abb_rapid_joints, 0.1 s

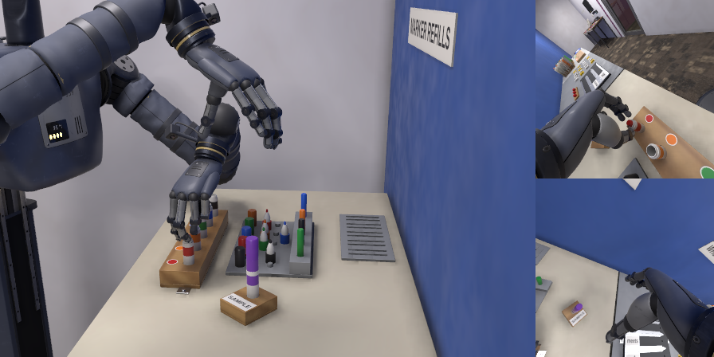R joints 97 34 -67 98 -114 98 -123, 580 -131 324, 0 0 -100, 100 0 0, 96, tips 15 -12 123, 21 106 124, 4 106 125, -13 107 122, -28 104 102. L joints 44 18 -44 112 69 -88 -23, 419 -26 100, 1 -6 -100, 2 100 -6, 21, tips 15 -29 124, 24 -65 125, 6 -65 125, -10 -40 66, -21 -39 59. Torso joints 701. Base. Camera 945 -867 517, -38 87 -31, 92 39 -1
T_ROB_R: MoveAbsJ [96.8,34.3,-67.1,98.2,-113.8,97.7,-122.7], vmax, fine, tool0;
T_ROB_R: g_MoveTo 96.0;
T_ROB_R: Set_thumb [15.0,-12.0,123.1];
T_ROB_R: Set_index [21.1,105.6,124.2];
T_ROB_R: Set_middle [4.0,106.3,125.3];
T_ROB_R: Set_ring [-12.5,106.7,121.6];
T_ROB_R: Set_little [-28.1,104.4,102.2];
T_ROB_L: MoveAbsJ [44.0,18.2,-44.4,111.9,69.1,-87.9,-22.9], vmax, fine, tool0;
T_ROB_L: g_MoveTo 20.9;
T_ROB_L: Set_thumb [15.0,-28.9,124.5];
T_ROB_L: Set_index [23.8,-64.7,125.5];
T_ROB_L: Set_middle [6.1,-65.0,125.5];
T_ROB_L: Set_ring [-9.9,-40.0,66.0];
T_ROB_L: Set_little [-21.3,-39.4,59.3];
Set_torso [701.2];
Set_base [0.0,0.0,0.0];

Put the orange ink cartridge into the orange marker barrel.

T_ROB_L: MoveAbsJ [45.5,18.4,-43.3,111.8,70.6,-89.1,-22.5], vmax, fine, tool0;
T_ROB_L: g_MoveTo 21.3;
T_ROB_L: Set_thumb [15.5,-29.8,124.5];
T_ROB_L: Set_index [23.8,-64.8,125.5];
T_ROB_L: Set_middle [6.1,-65.2,125.3];
T_ROB_L: Set_ring [-10.0,-40.2,65.4];
T_ROB_L: Set_little [-20.9,-39.1,59.4];
Set_base [-0.1,0.0,0.0];
